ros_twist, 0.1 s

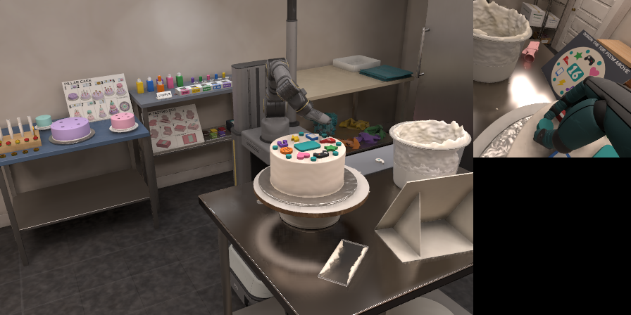R 541 -70 277, -19 32 -93, 86 50 0, 7, tips 13 25 104, 13 53 105, 5 37 55. Base. Camera 1787 -978 895, -83 37 -42, 43 90 -4

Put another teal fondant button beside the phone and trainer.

twist: {linear: {x: 0.000, y: 0.000, z: 0.000}, angular: {x: 0.00, y: 0.00, z: 0.00}}
gripper: {position: 0.000}
thumb: {thumb_x: -0.001, thumb_y: -0.010, thumb_z: 0.001}
index: {index_x: 0.001, index_y: 0.009, index_z: -0.004}
middle: {middle_x: 0.000, middle_y: 0.000, middle_z: 0.000}
cmd_vel: {linear: {x: 0.000, y: 0.000}, angular: {z: 0.00}}
